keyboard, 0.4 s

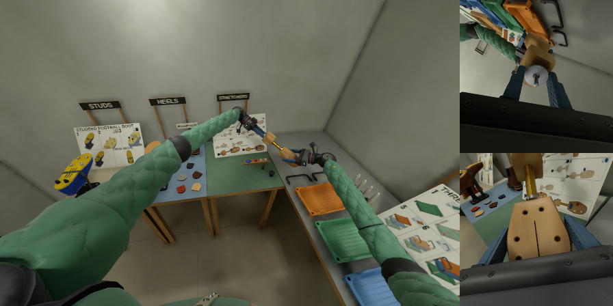R 350 639 694, -82 27 51, 53 0 85, 87. L 203 551 792, 75 42 -50, 41 29 86, 37. Base. Camera 824, 0 67 75, 100 0 0

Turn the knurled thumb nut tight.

R> x10 L> a1 i37 e20 l24 x10
